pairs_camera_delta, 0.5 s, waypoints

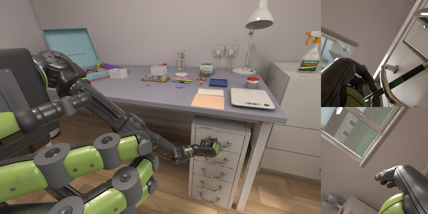R -53 10 130, 76 -38 52, 64 31 -71, 96, tips 15 -12 123, 21 106 124, 4 106 125, -13 107 122, -28 104 102. L 279 158 748, 67 -65 36, -71 -43 55, 0, tips 19 -36 106, 20 -55 107, 6 -45 63, -10 -43 56, -22 -42 51. Camera 1075, -5 -89 -45

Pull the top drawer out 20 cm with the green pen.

R: position x=-1 y=+0 z=-1 rotation rx=+0.0 ry=+0.1 rz=-0.1 | L: position x=-9 y=+13 z=-23 rotation rx=-0.2 ry=+0.3 rz=+0.3 grip=+1 thumb thumb_x=+3 thumb_y=-21 thumb_z=-13 index index_x=+4 index_y=+19 index_z=-15 middle middle_x=+0 middle_y=+0 middle_z=+0 ring ring_x=+0 ring_y=+0 ring_z=-1 little little_x=+0 little_y=+0 little_z=+0
